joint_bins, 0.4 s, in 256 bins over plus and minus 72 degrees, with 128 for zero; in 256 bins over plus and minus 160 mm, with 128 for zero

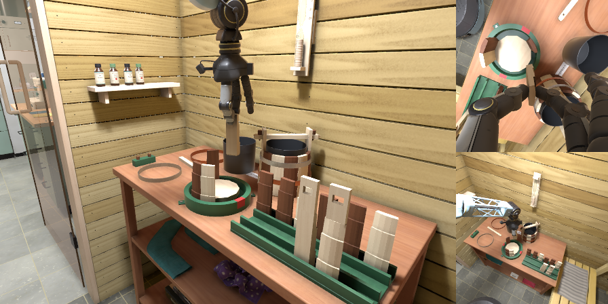R joints 28 37 -25 90 24 52 -50, 600 -519 1042, 11 -3 -99, 97 -20 11, 5, tips 0 -16 175, 30 96 176, 0 12 177, -30 95 176. Torso joints 525. Camera -203 -622 1191, 94 14 -31, 14 -99 0

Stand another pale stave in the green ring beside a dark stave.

127 136 133 129 131 119 127 0 128 128 128 128 128 128 128 128 128 128 128 128 128
